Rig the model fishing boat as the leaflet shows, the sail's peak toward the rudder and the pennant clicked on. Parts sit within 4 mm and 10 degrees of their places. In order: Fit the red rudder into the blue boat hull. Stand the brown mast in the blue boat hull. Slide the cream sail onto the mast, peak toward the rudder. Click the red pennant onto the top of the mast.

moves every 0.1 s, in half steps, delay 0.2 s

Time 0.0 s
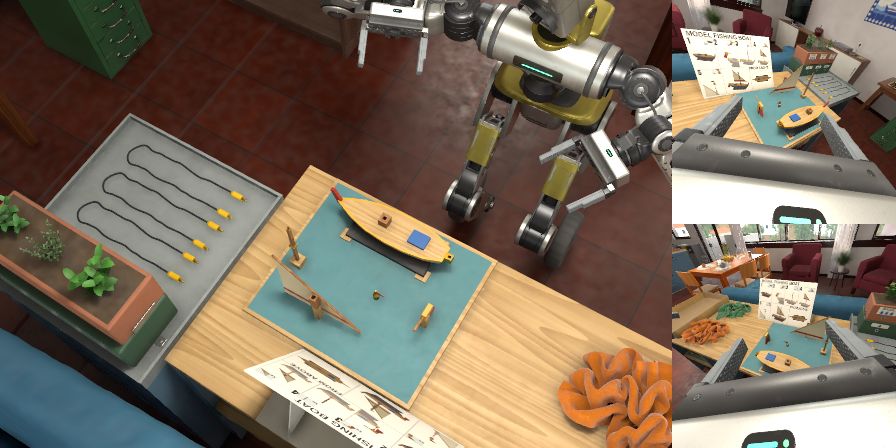C562 R503810498485529405402485511110e475846584 L582835440409527470468498595110e671879446

hold
R500496500 L500496500
R500484500e500484500 L500484500e500484500
R500470500e502468504 L500470500e501468501
R501456501e498458496 L500456500e499458499
R500448500e495454485 L500448500e497450494
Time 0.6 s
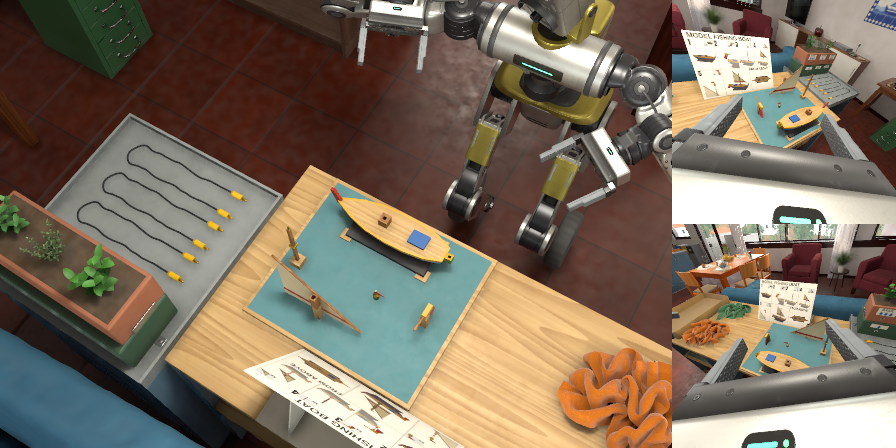C562 R503806498485529405402485511110e475842584 L582831440409527470468498595110e671875446

R499450499e498454490 L500450500e498450496
R500458500e500458500 L500458500e500458500
R500460500e500458503 L500460500e500460500
R500460500e500460500 L500460500e500460500
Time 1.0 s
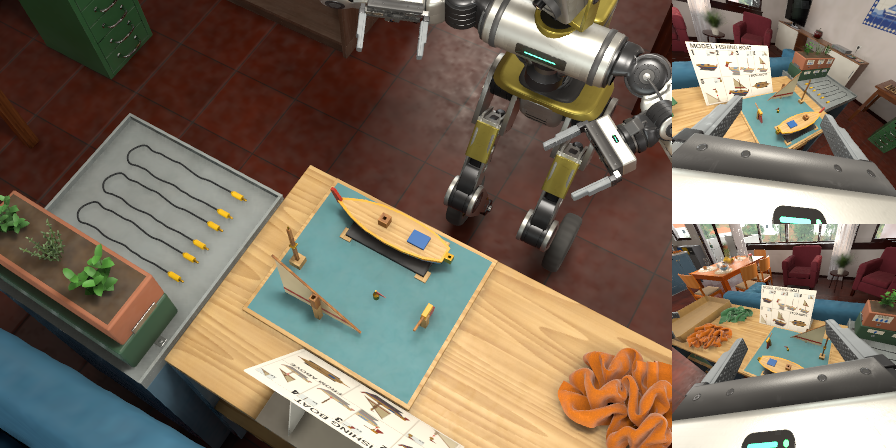C562 R503795498485529405402485511110e474833582 L582820440409527469468498595110e671865445

R500460500e500462500 L500462500e500462500
R500464500e500462500 L500462500e500464500
R500466500e502464504 L500464500e500464503
R500472500e505464518 L500472500e505472510
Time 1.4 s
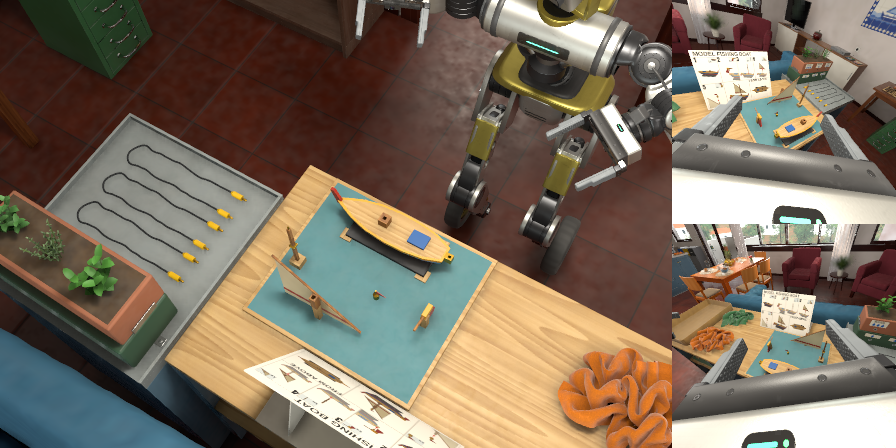C562 R503787498485529405402485511110e474824582 L582811440409527469468498595110e671856445

R500486500e503480517
Re503492506
hold
L500498500
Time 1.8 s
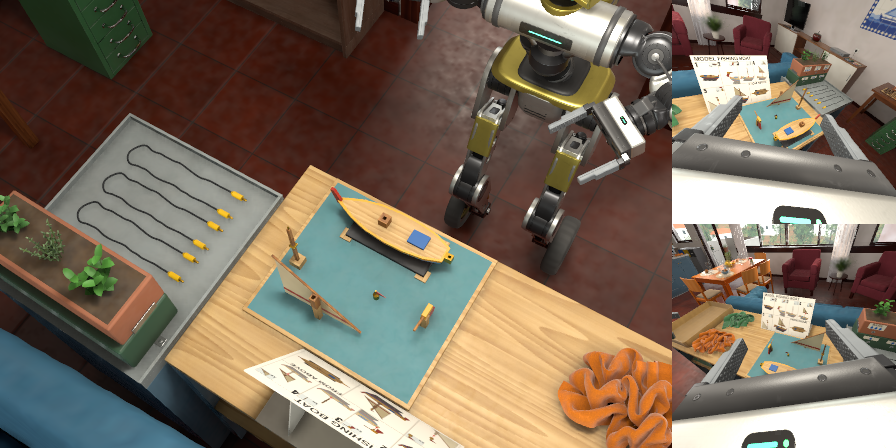C562 R503783498485529406402485511110e475819585 L582808440409527470468498595110e671853447

hold
hold
B506500504
B519500514
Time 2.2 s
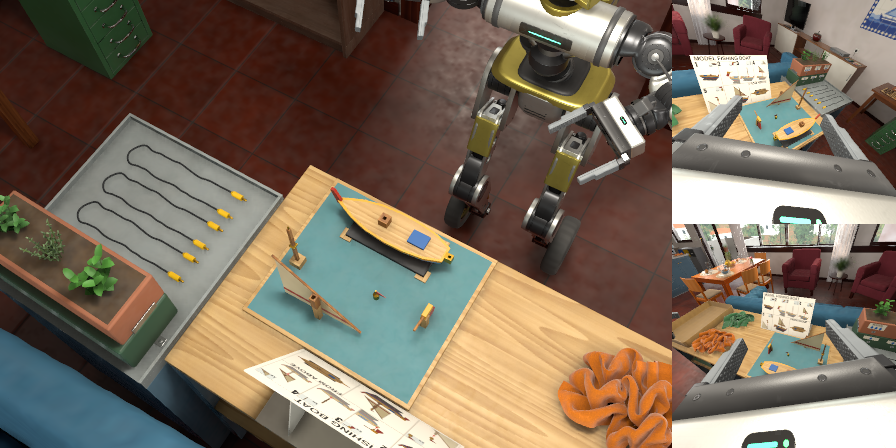C562 R503783498485529405402485511110e475819585 L582808440409527470468498595110e671853446

B535501525
L497502492 B547501533
B554502537
R500500497 B556502539
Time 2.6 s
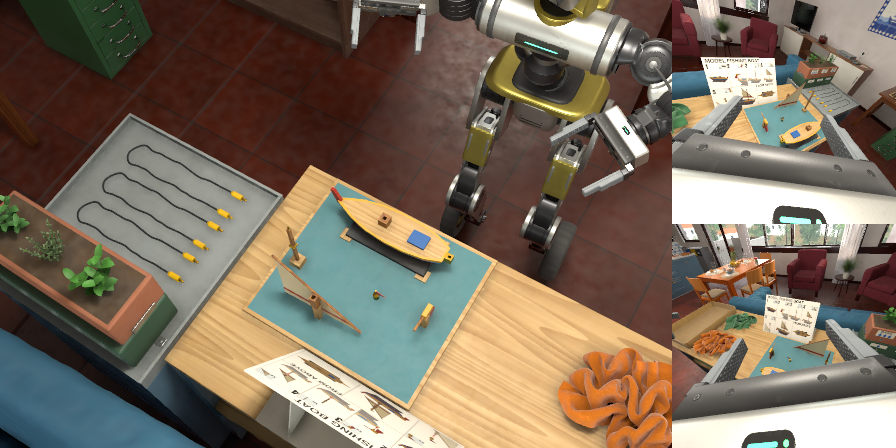C562 R499783480491529405401485504110e466819564 L582808428411527463461498592110e671852440

B552502537
B543501531
B531501522
B516500511
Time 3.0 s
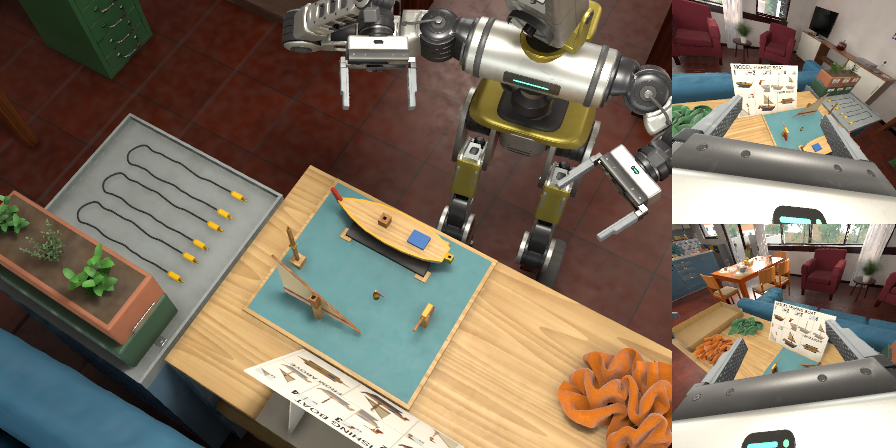C562 R496783448502529404401485493110e454819529 L584808405416527454452498587110e672852428

R502498507
L500498506
hold
hold
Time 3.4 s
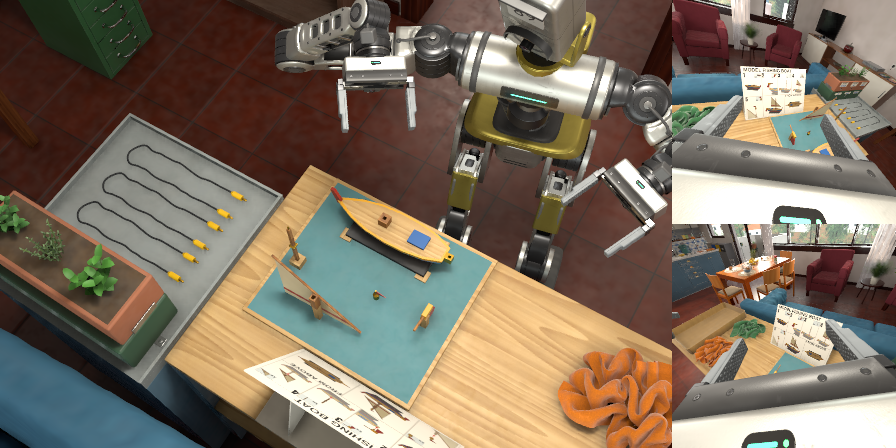C562 R496783443504529404402485491110e452819522 L585808402416527452450498587110e672852426

hold
hold
R499502501500500500460 L497500500500500500460
R492512500503496500460 L488504495507498501460
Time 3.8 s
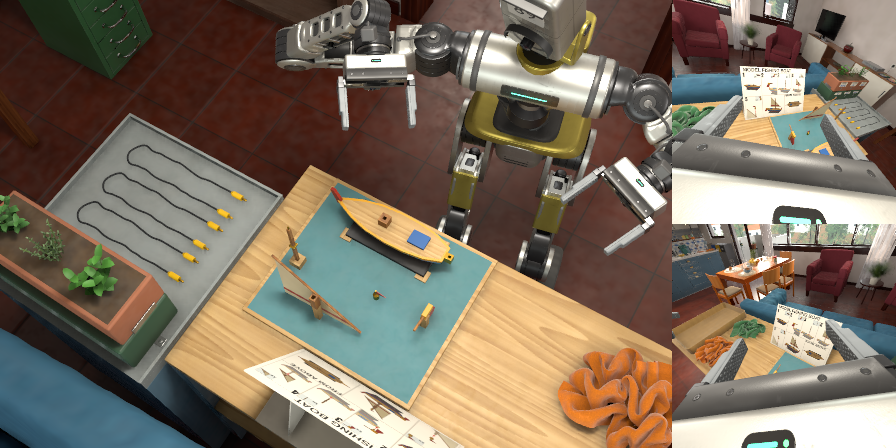C562 R496783444504529404401485492110e452819523 L585808403416527452450498587110e672852426

R480524501506492503460 L477508490514496502460
R472534501507490504468 L466514487520496502475
R470542503510488504500e537458627 L457518487524496503500
R470542503510488504500e544452617 L454518488526494502500
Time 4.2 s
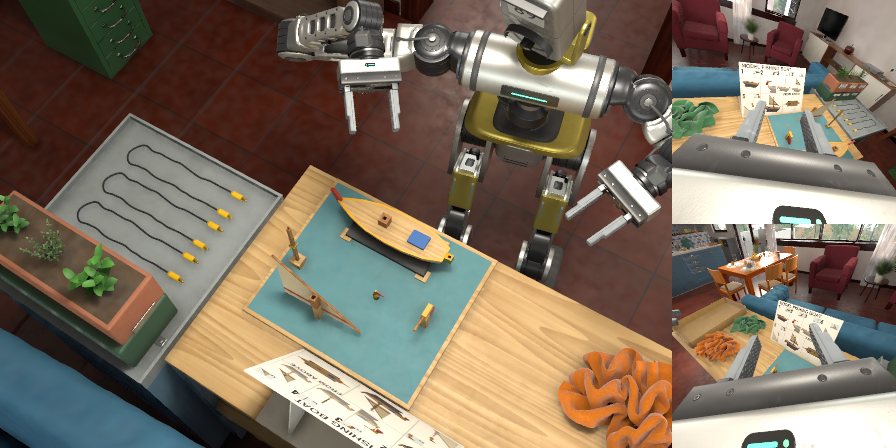C562 R493787444507532405402484487054e453820530 L581809401417530453448492585045e670852424

R456554503511484502500e544462585 L443530499524494498500
R441572502516480504500 L427548517525496493500
R432582505519478506500 L420560530524496489500
R434584507517476508500 L425566537519498485500
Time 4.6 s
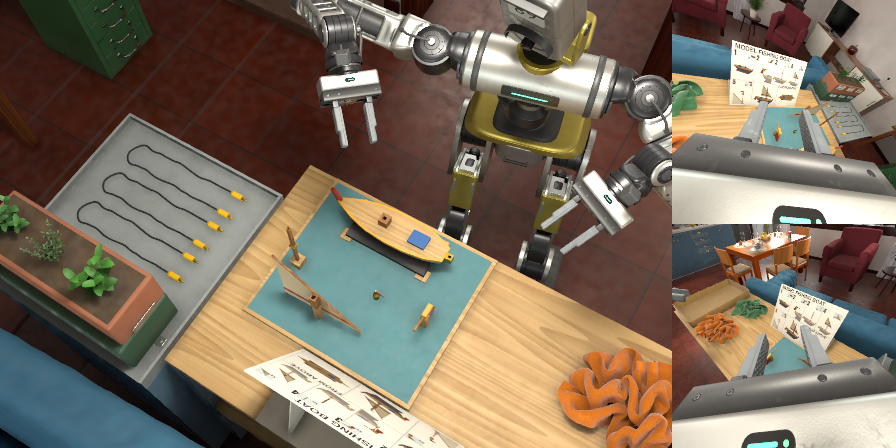C562 R485798444517541410405484475045e461812554 L570815400419539456445476580045e660850418

R435584505517476508500 L433572537518498484500
R435586505520476508500 L439576536515496481500
R435586505520474508500 L442582531513492480500
R434586507520474508500 L444586522512490478500
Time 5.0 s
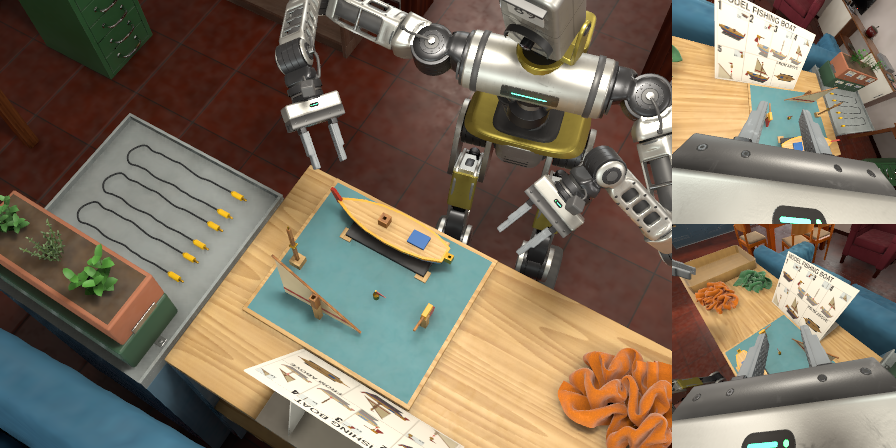C562 R470817445529553421411484456045e463812557 L553831407425554461440471574045e645852413

R434584507520476508500 L450590516509490476500
R435584505520478508500 L454592512506488476500
R434584507520478508500 L455592510502486477500e453498500
R432584508520476508500 L456592509499486477500e457480493
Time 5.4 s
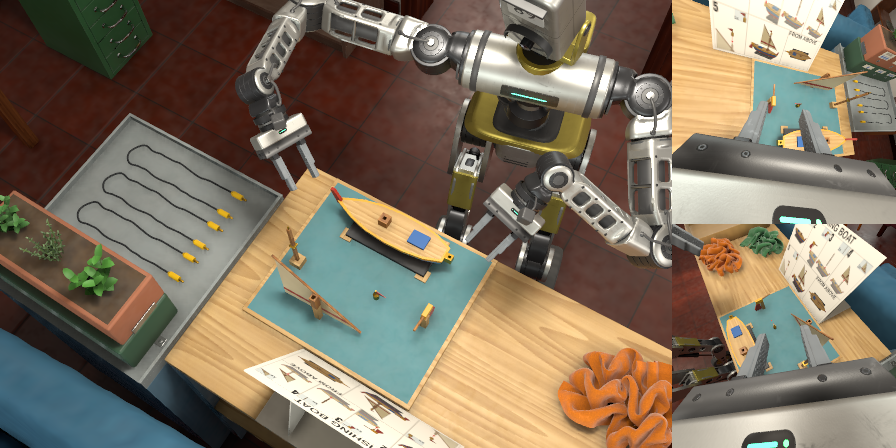C562 R453838447541567439424488436045e457817546 L540853412441571460428478566045e627856414

R431584507520476508500 L459592506495486479500e457468490
R432584505517478508500 L461594504494486480500e452474496
R445588501517480508500 L463594496495490482500e452482502
R462594494516482506500 L464590486495492485500e458500510
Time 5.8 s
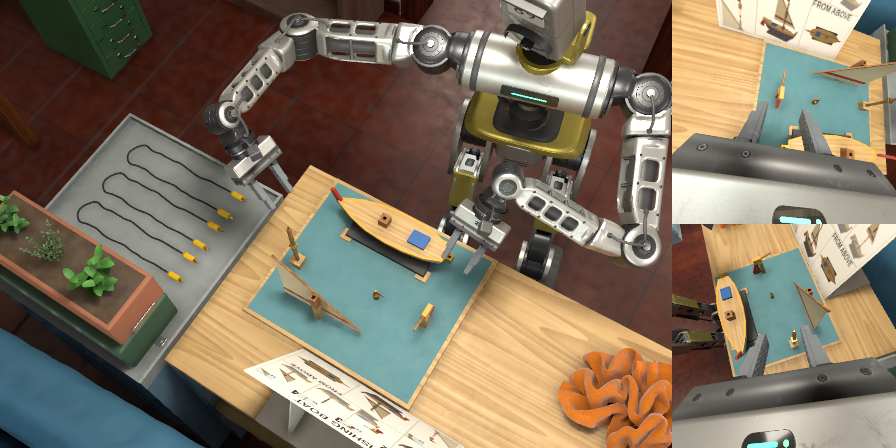C562 R438857448547577457437495422045e453825531 L531874414459577452419492558045e617851412

R488584486512488505500 L469576477497494492500
R511566483 L475558474
R519544485500498503500 L484540477
R517528488 L491526483
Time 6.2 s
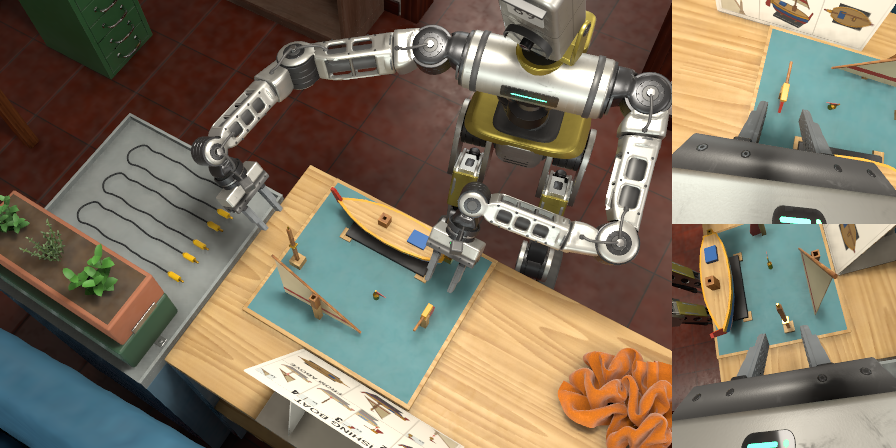C562 R435875446548582468445500416045e453831520 L524890409467579449416500554045e610852415

R511516491500500500500 L494514489
R507510495 L496508496
L499506499
hold
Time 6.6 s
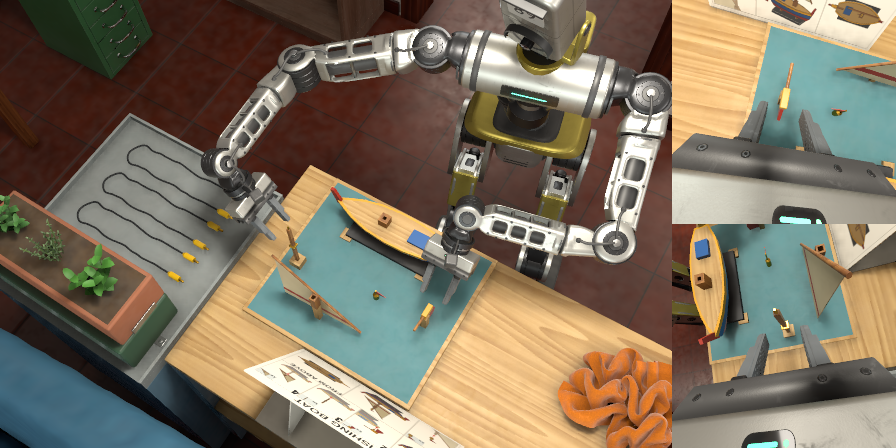C562 R438880444548582469446500416045e453832520 L522895406466579449416500554045e610854416

R500500500
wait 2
R504506498 L498504496
R508514494 L494512492
R515526490 L490524485499500499500
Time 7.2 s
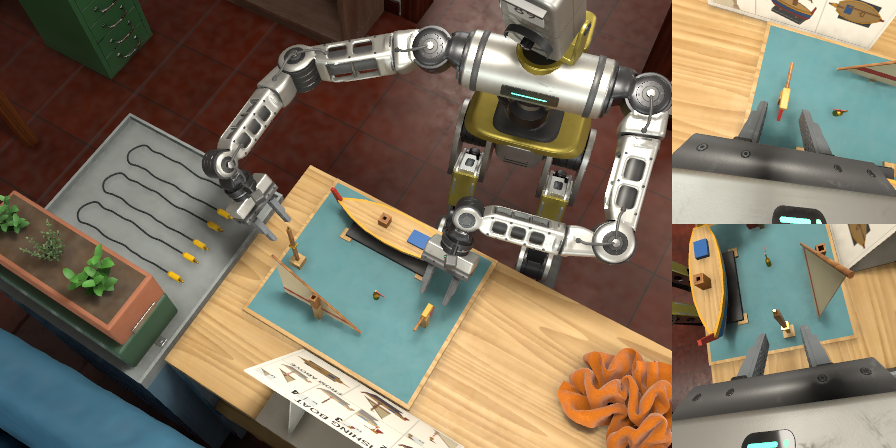C562 R438880444548582469446500416045e453833520 L522895406466579449416500554045e610854416

R521536486 L486532479
R521536486 L487530482
R517528491500502500500 L491522486500502500500
R511518494 L494516489
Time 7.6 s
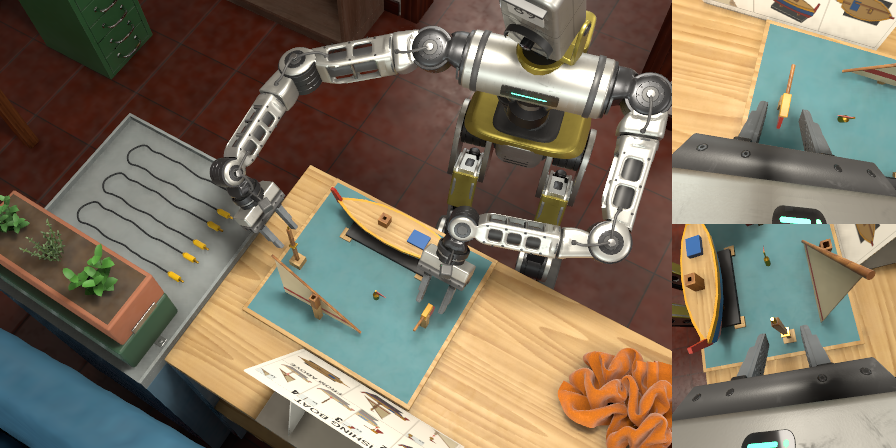C562 R442887441548582469446500416045e453835520 L519901402467579448416500554045e608855417

R507510495 L495510493e494492497
R503506497 L497504497e494488495
hold
L500500500
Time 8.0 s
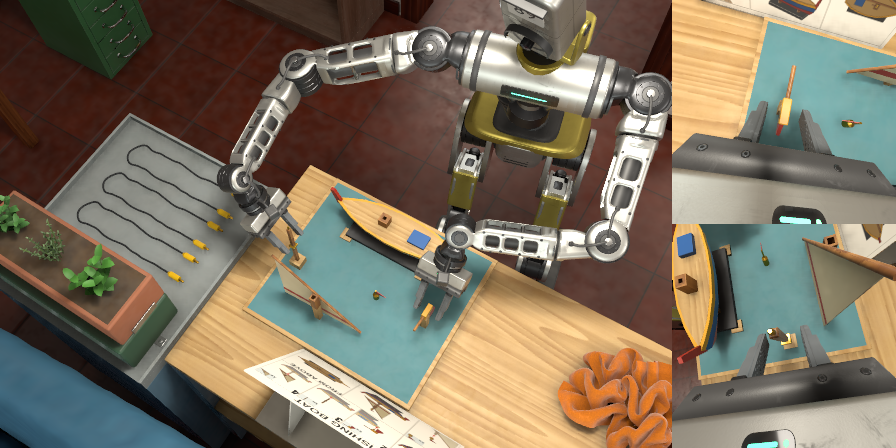C562 R444890440548582468445500417045e453836520 L518904400467579449417501555045e608855417

R500498500500500500460 L500500500501500499460
R500498500500500500460 L500500500501500499460
R500500500500500500469 L500500500500500500473
hold
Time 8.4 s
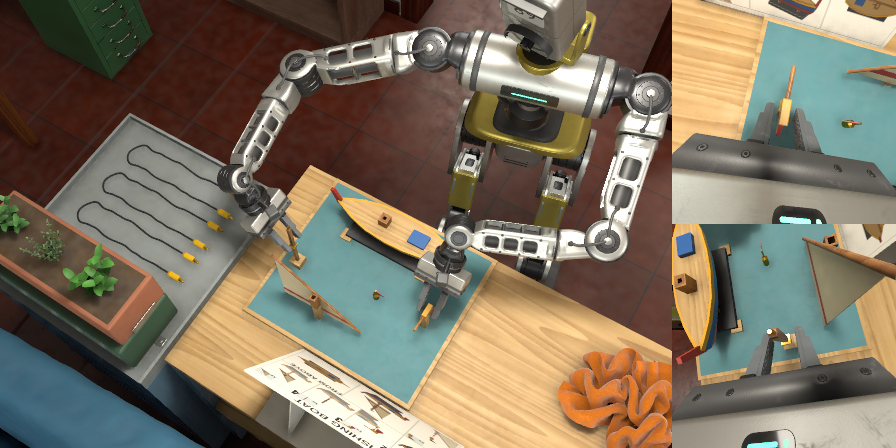C562 R444890440548582468445500417007e453836520 L518904400467580449417501555011e607854417

hold
hold
R500488500 L500486500
R500474500 L500470500
R500462500 L500452500
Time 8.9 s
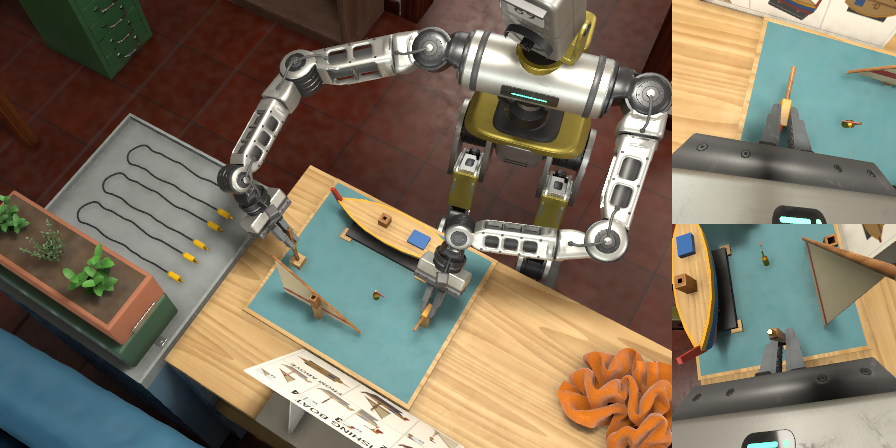C562 R444889440548582468445500417007e453836520 L518903400467579449417501555011e607854417

R500452500 L501444501499504499500
R500436500 L506452511499522499500
R503422500 L515464522501542499500
R511414502 L520480529501552499500
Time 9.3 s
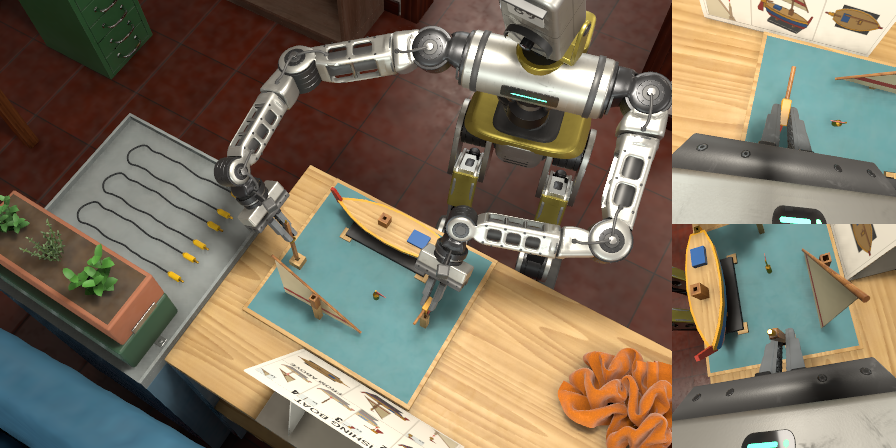C562 R444878440548582468445500417007e453833521 L519892402464579451421502561011e609849414

R523416508 L521492530501556499500
R547434514 L521500533501556499500
R572458520 L521500533501556499500
R587480524 L523498535501558499500
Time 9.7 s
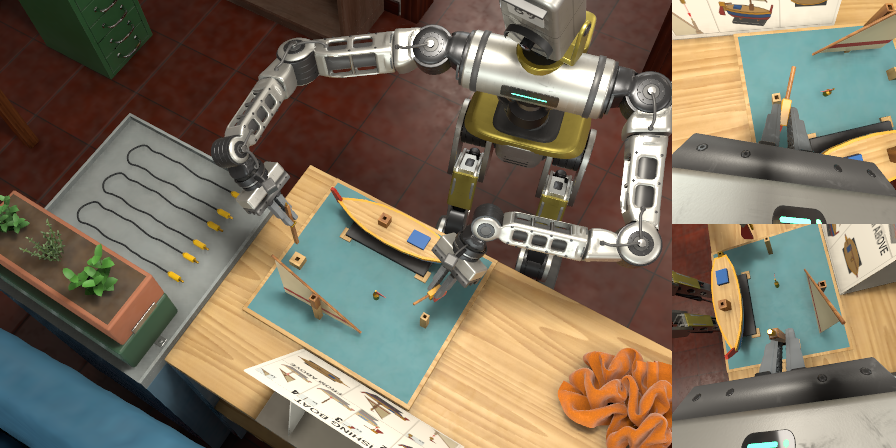C562 R450861442547582468445500417007e452828525 L523889408448580470452502588011e622846410

R590494526 L525498534501558499500
R592500528 L525498534500556497500e535474492
R592500528 L525498534500556497500
R592498528 L527498533501558499500
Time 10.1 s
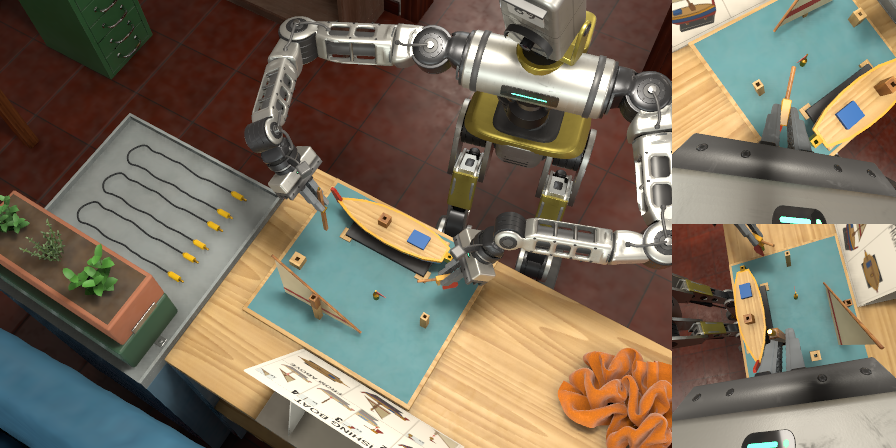C562 R469858448547582468445500417007e454823536 L529889416442581495493502600011e632841408

R592498525 L527498533501558499500
R587500524 L530498533500556497500
R579504524 L525500534500554497500
R556514516 L510504539501540499500
